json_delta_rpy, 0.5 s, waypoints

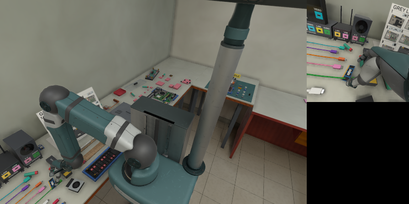R 172 -470 846, 42 -16 -89, -36 -93 0, 47, tips 15 4 125, 15 89 126, 6 43 74. Base. Camera 386 199 1737, -73 -36 -58, -48 88 5

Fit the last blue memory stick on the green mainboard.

{"arm": {"position": {"x": 12.2, "y": -3.2, "z": -29.0}, "rotation": {"roll": -0.3, "pitch": -0.1, "yaw": 1.1}, "grip": 0.53, "thumb": {"thumb_x": 0.2, "thumb_y": -2.1, "thumb_z": 0.0}, "index": {"index_x": 0.0, "index_y": 3.4, "index_z": 0.0}, "middle": {"middle_x": -0.6, "middle_y": 0.0, "middle_z": 0.4}}}
